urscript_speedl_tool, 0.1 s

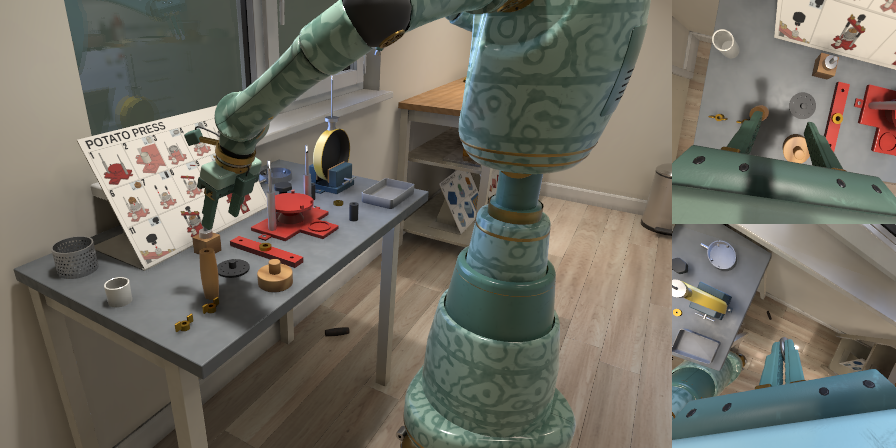R 137 163 1659, -28 94 21, -9 -24 97, 5. L -216 394 878, -30 94 19, 54 0 84, 59. Base. Camera 1312, 0 42 91, 100 -1 0

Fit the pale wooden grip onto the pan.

speedl(in_tool([0.000, 0.000, 0.000, 0.00, 0.00, 0.00]), a=5) # right
rq_move(255) # right
speedl(in_tool([-0.010, -0.121, 0.058, 0.10, 0.01, -0.18]), a=5) # left
rq_move(117) # left
set_base([0.000, 0.000, 0.00])
